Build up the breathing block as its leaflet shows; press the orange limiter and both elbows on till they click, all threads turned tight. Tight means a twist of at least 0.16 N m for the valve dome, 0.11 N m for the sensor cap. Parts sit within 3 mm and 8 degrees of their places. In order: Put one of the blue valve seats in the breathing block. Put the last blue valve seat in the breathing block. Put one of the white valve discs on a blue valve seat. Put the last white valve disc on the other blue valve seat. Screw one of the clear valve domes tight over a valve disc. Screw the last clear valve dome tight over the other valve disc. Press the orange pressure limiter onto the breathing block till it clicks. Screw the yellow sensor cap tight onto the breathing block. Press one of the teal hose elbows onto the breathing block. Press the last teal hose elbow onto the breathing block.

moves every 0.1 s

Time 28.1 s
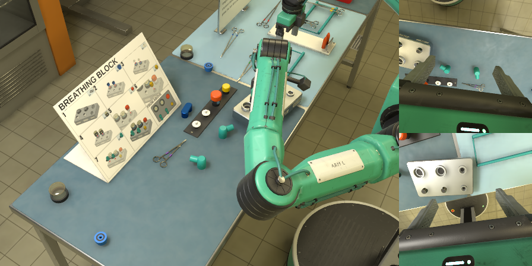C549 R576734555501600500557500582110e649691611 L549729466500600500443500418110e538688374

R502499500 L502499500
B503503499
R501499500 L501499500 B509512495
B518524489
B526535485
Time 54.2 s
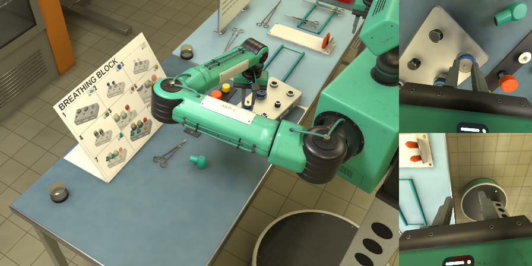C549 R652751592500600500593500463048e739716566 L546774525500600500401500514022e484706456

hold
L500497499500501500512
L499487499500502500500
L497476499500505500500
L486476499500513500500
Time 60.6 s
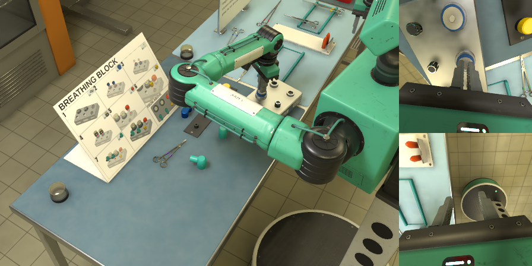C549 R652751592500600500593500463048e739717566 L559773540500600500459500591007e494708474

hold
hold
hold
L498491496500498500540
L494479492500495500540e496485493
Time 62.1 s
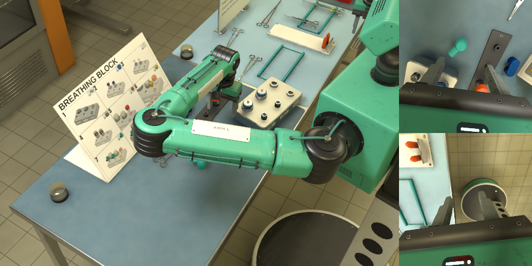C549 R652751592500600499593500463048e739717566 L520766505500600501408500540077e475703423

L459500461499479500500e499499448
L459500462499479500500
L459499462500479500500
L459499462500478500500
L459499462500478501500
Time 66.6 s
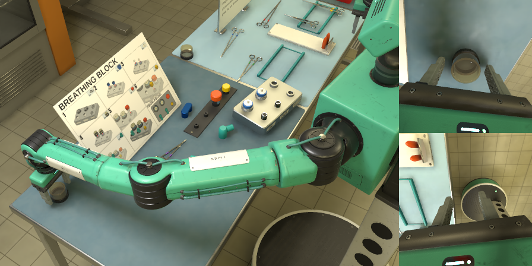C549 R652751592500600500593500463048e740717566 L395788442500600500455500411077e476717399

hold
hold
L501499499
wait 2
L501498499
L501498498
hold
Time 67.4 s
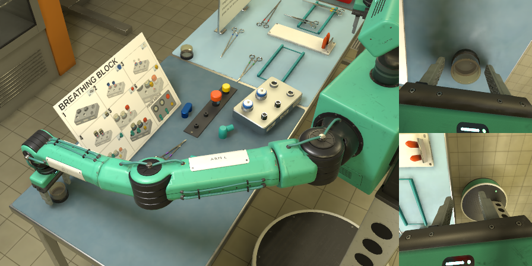C549 R652751592500600500593500463048e740717566 L395788442500600500455500411077e476717399

hold
hold
L501499500500500500460
L501499500500500500460
L501499499500500500460
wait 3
L501499500500500500460
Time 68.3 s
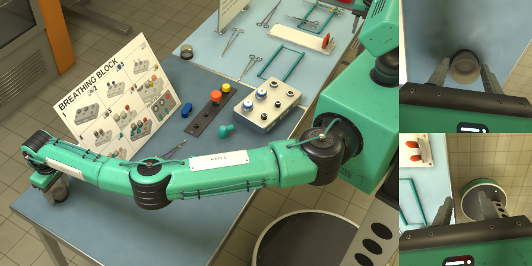C549 R652751592500600500593500463048e740717566 L395788442500600500455500411049e476717399

L501499500500500500460
L501498500500500500490
L501498499500500500490
L502490500500499500490
L503475501
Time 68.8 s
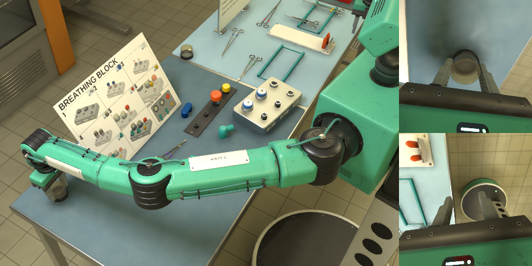C549 R652751592500600500593500463048e740717566 L395785442500600500456500410049e476716398

L505460502500497500500e500480494
L507452502500495500500
L509448504500495500500
L511448505500495500500
L517451509500494500500
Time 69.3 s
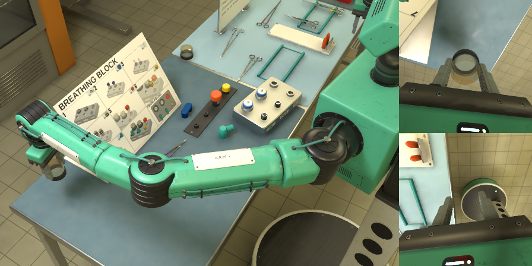C549 R652751592500600500593500463048e740716566 L399759445500600500464500407049e477705393

L526457514500494500500
L534467518500495499500e505487487
L541478522500495499500e505489487
L545488524501494499500e504493488
L547496525501495499500
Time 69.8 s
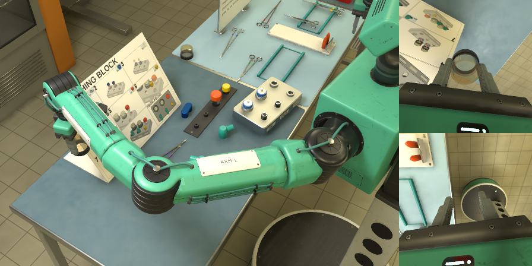C549 R652751592500600500593500463048e740716566 L420746456500600500474500403049e480699385

L548499525500495499500
L548500526500495499500
L548500526500494499500
L548500526501494500500e499496504
L548500526501495500500
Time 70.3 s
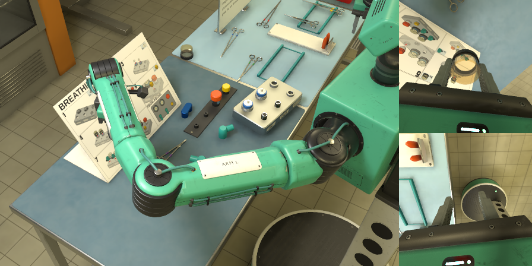C549 R652751592500600500593500463048e740716566 L445746470499600500484500401049e481699383

L548499526501495499500
L548500525500495499500
L548500526500495499500
L548500526500494499500e496493518
L547500525501494499500
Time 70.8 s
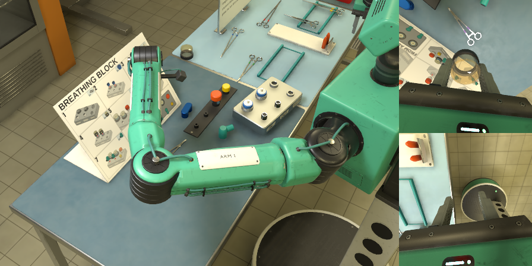C549 R652751592500600500593500463048e740716566 L471746484500600500495500400049e479697390

L547499525501495500500
L547499525500495500500
L548499525500495499500
L547499525501495499500e498490532
L547499525501494500500
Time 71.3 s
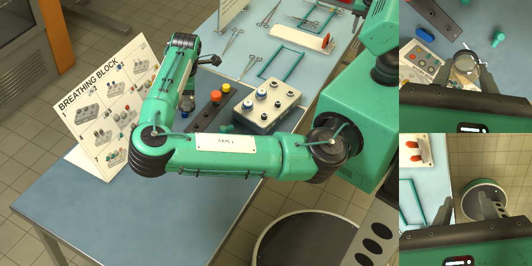C549 R652751592500600500593500463048e740716566 L494746496500600500504500400049e477693404

L547499524500494500500
L547499524500495500500
L547499524501495500500
L547499524501495499500e506491543
L547499525501495499500e509489545
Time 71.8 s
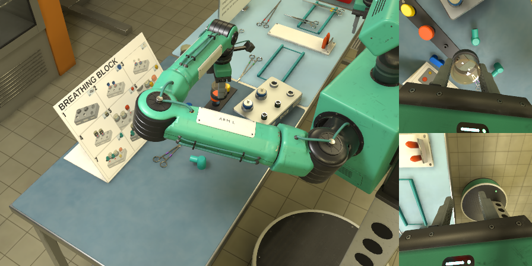C549 R652751592500600500593500463048e740716566 L522746512500600500515500401049e478688426

L546501524500494500500
L546505524500494500500
L542514522501495500500
L534525517501495500500
L524531511501495499500
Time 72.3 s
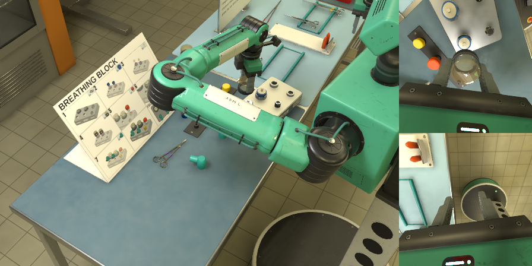C549 R653751592500600499593500463048e739716566 L544754524499600500525500403049e484688451

L514531506501496499500
L506522502
L502510499e502503505
hold
hold
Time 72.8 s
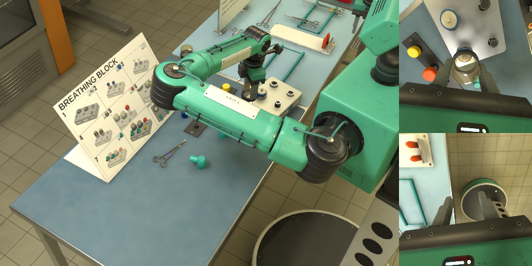C549 R652751592500600500593500463048e740716566 L546762525500600501528500404049e485692455

hold
L500499499
hold
L500499498
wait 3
L499507500
L499514501
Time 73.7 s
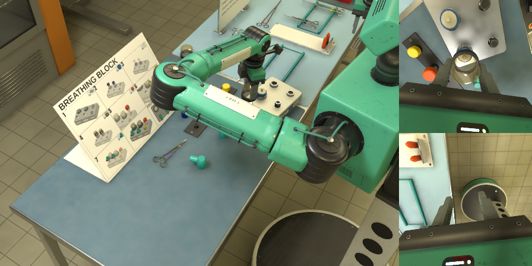C549 R653751592500600500593500463048e740716566 L546763525500600501528500404049e485693455

L499517500
L500516499
L500514499
L500512499
L500509498500504500500
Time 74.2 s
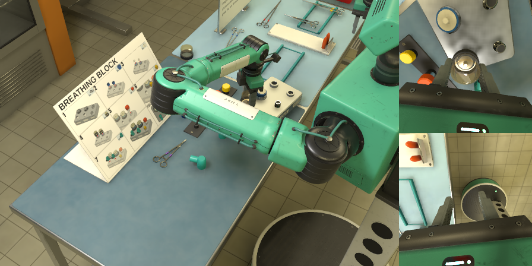C549 R652751592500600500593500463048e740716566 L546772526500600500528500404049e485698457

L500506498500509501500
L500505499500511501500
L501505499500510500500
L501504498
L500503498
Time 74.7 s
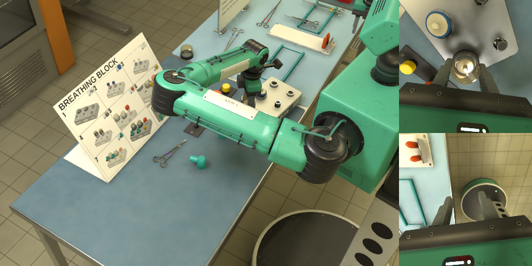C549 R652751592500600500593500463048e740716566 L546775526500600500513500401049e485700458

hold
hold
L500501499500523500500e500499500
L500501499500546500500
L500501499500555500500
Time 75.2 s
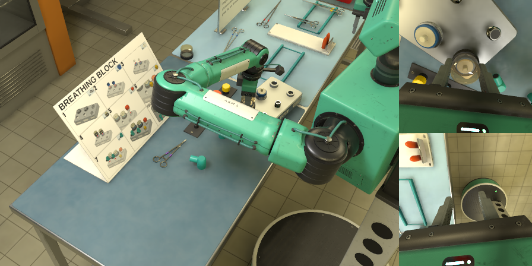C549 R653751592500600500593500463048e739717566 L546775526500600500480500402049e485700457

L500501499500555500500e500502501
L501501499500555500500
L501500499500555500500
L501500499500556500500e500500500
L501500499500555500500
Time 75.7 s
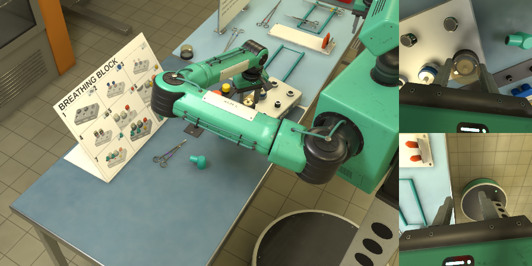C549 R652751592500600500593500463048e740716566 L546776525500600501403500477049e485701457

L501500499500555501500
L501500499500556501500
L501500499500556501500e500500501
L501500499500556501500
L501500499500555501500
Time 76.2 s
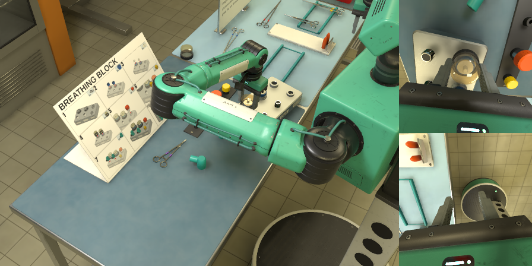C549 R652751592500600500593500463048e740716566 L546776526501600500430500572049e485702457

L501500499500555501500e500500501
L501500499500555501500
L501500499500554501500
L501500499500555501500e500500501
L501500499500555501500
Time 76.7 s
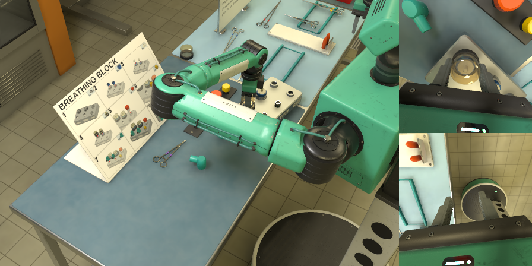C549 R652751592500600500593500463048e740716566 L546776526501600500525500597049e485702457

L501500499500555501500
L501500499500555501500e500500501
L501500498500555501500
L501499498500555501500
L501499498500556501500e501501502
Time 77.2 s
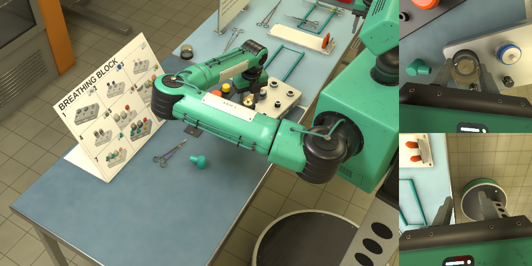C549 R652751592500600499593500463048e740716566 L546776526500600500596500527049e484703457

L501499498500555501500
L501499498500554500500e500499500
L501499498501551500500
L501499498501532501500
hold
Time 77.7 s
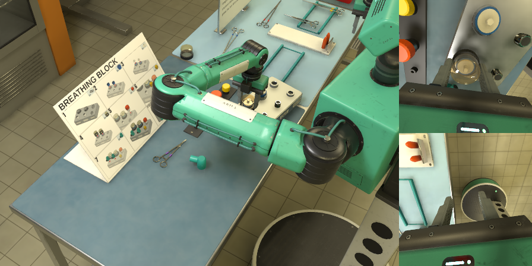C549 R652751592500600499593500463048e740717566 L546776526500600500587500450049e485703457

hold
hold
L501499498500500500513
hold
L500499499
L499499499501499501500
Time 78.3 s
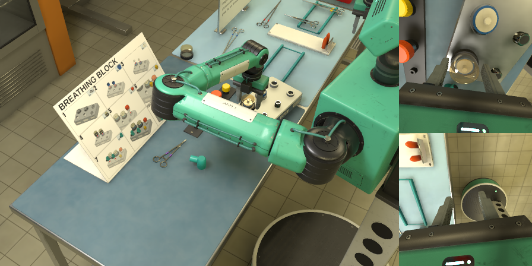C549 R653751592500600500593500463048e740717566 L546776525500600500586500450062e485703457

L499499499501488500500
L500499499501468500500e500497500
L500500499500454500500
L500499499500450500500
L500499498500449500500e500499500
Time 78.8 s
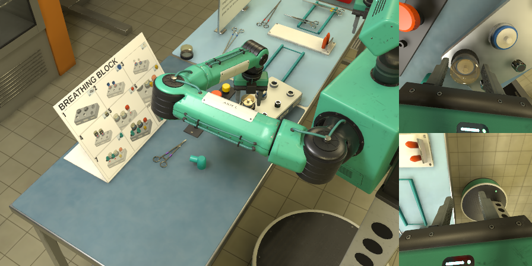C549 R652751592500600500593500463048e740716566 L546776526500600500600500508062e485703457

L500499498500449500500
L501499499501450500500
L500499499501450500500e501500502
L500500498500449500500
L500500498500449500500e501500502
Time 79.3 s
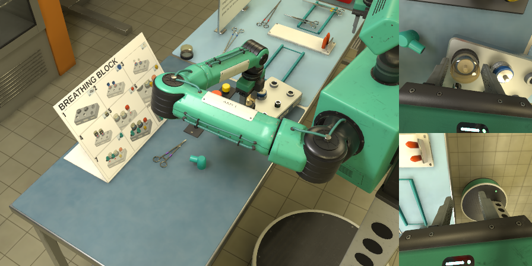C549 R652751592500600500593500463048e740715566 L546776526500600500551500586062e485702457

L500500499500449500500
L500498499501449500500e501498501
L500499499501449500500
L500499498500449500500e500498500
L500500498500450499500
